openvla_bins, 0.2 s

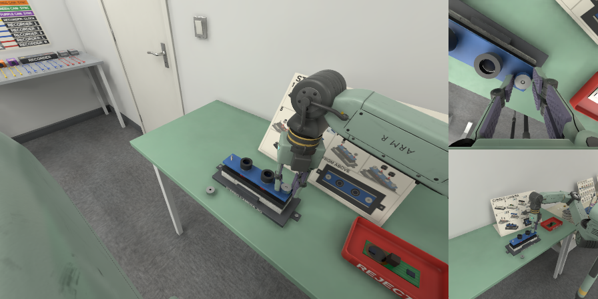R 161 92 479, 0 76 65, 98 13 -16, 32. Base. Camera 475, 0 -76 -65

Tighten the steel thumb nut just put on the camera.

128 128 128 128 59 70 67 128 128 128
